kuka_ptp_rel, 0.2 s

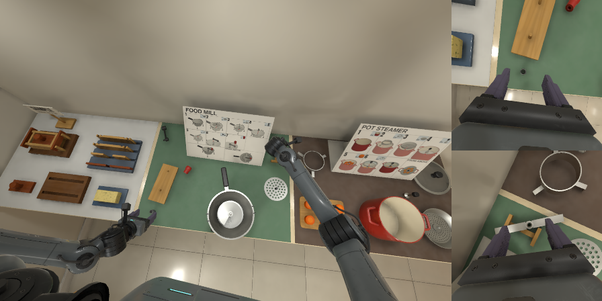R joints 32 15 -51 61 -11 -74 -77, 590 -213 102, 33 -39 -86, -77 -64 0, 74. L joints 27 76 -123 120 40 -40 -108, 161 364 109, 42 3 -91, 3 -100 -1, 68. Torso joints 697. Base. Camera 215 11 942, 35 7 -93, 20 -98 0

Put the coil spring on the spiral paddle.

L: PTP_REL {A1 -0.88, A2 -0.92, A3 0.12, A4 -1.76, A5 1.38, A6 0.27, A7 2.45}
